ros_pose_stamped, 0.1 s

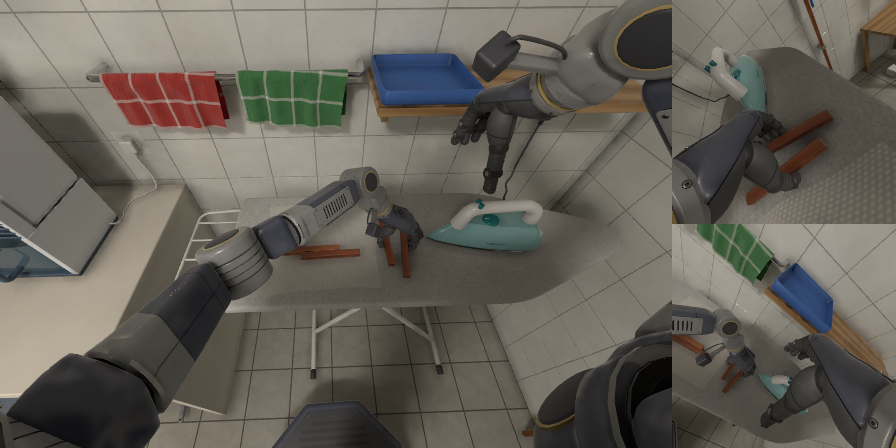R 433 -239 1244, 0 0 -100, 100 0 0, 96, tips 15 -12 123, 21 106 124, 4 106 125, -13 107 122, -28 104 102. L 523 -197 898, 0 1 -100, 9 100 1, 65, tips 15 -10 124, 21 -89 125, 4 -92 125, -13 -93 122, -27 -83 111. Base. Camera 111 -7 1494, 64 -4 -77, -7 -100 0
right_pose: {position: {x: 0.4333, y: -0.2385, z: 1.2438}, orientation: {x: -0.707, y: -0.707, z: 0.000, w: 0.001}}
right_gripper: {position: 0.0960}
right_thumb: {thumb_x: 0.0150, thumb_y: -0.0120, thumb_z: 0.1231}
right_index: {index_x: 0.0211, index_y: 0.1056, index_z: 0.1242}
right_middle: {middle_x: 0.0040, middle_y: 0.1063, middle_z: 0.1253}
right_ring: {ring_x: -0.0125, ring_y: 0.1067, ring_z: 0.1216}
right_little: {little_x: -0.0281, little_y: 0.1044, little_z: 0.1022}
left_pose: {position: {x: 0.5226, y: -0.1968, z: 0.8977}, orientation: {x: 0.043, y: 0.999, z: 0.003, w: 0.001}}
left_gripper: {position: 0.0654}
left_thumb: {thumb_x: 0.0147, thumb_y: -0.0097, thumb_z: 0.1240}
left_index: {index_x: 0.0207, index_y: -0.0886, index_z: 0.1254}
left_middle: {middle_x: 0.0044, middle_y: -0.0916, middle_z: 0.1250}
left_ring: {ring_x: -0.0128, ring_y: -0.0929, ring_z: 0.1215}
left_little: {little_x: -0.0268, little_y: -0.0826, little_z: 0.1109}
base: {forward: 0.0000, left: 0.0000, turn_left: 0.000}

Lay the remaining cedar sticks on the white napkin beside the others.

right_pose: {position: {x: 0.4333, y: -0.2386, z: 1.2438}, orientation: {x: -0.707, y: -0.707, z: 0.001, w: 0.000}}
right_thumb: {thumb_x: 0.0149, thumb_y: -0.0120, thumb_z: 0.1231}
left_gripper: {position: 0.0567}
left_thumb: {thumb_x: 0.0148, thumb_y: -0.0147, thumb_z: 0.1240}
left_index: {index_x: 0.0207, index_y: -0.0837, index_z: 0.1254}
left_middle: {middle_x: 0.0044, middle_y: -0.0866, middle_z: 0.1250}
left_ring: {ring_x: -0.0127, ring_y: -0.0879, ring_z: 0.1215}
left_little: {little_x: -0.0273, little_y: -0.0858, little_z: 0.1092}
base: {forward: -0.0001, left: 0.0002, turn_left: 0.000}
